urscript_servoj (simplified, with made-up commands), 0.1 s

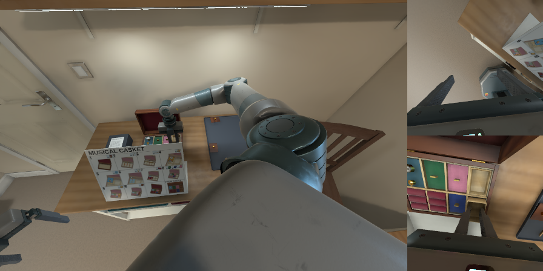R joints 59 51 -82 96 -99 76 -92, 536 -301 66, -15 15 -98, -71 -71 0, 26. L joints 114 -23 147 115 85 40 102, 529 288 190, 0 0 -100, 0 -100 0, 128. Torso joints 851. Base. Head -50 52. Camera 105 -60 769, 39 -47 -79, -77 -64 0
right: servoj([1.0293, 0.8857, -1.4391, 1.6673, -1.7219, 1.3193, -1.6053])
right: rq_move(204)
left: servoj([1.9982, -0.4087, 2.5645, 2.0080, 1.4804, 0.6934, 1.7889])
left: rq_move(0)
set_torso([0.851])
set_base([0.000, 0.000, 0.0000])
set_head([-0.8715, 0.9077])

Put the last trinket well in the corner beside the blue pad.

right: servoj([1.0210, 0.8803, -1.4414, 1.6580, -1.7277, 1.3103, -1.6076])
right: rq_move(197)
